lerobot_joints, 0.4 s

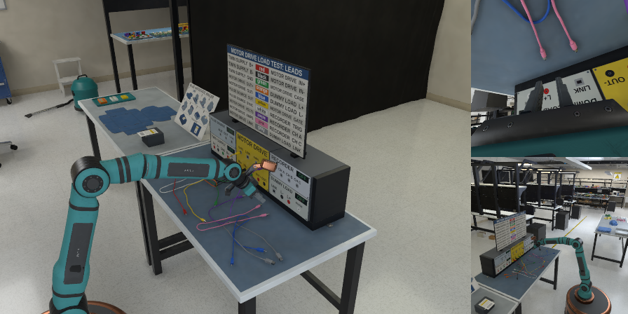R joints 13 13 94 -9 34 15, 896 -215 100, 60 -23 -77, 37 93 1, 26. Camera -125 -1305 1070, 56 69 -46, 77 -64 -2
{"j1.pos": 13.1, "j2.pos": 13.1, "j3.pos": 93.5, "j4.pos": -9.5, "j5.pos": 34.0, "j6.pos": 14.7, "grip.pos": 23}

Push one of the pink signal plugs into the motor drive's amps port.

{"j1.pos": 13.2, "j2.pos": 13.4, "j3.pos": 95.2, "j4.pos": -10.0, "j5.pos": 32.1, "j6.pos": 15.1, "grip.pos": 23}
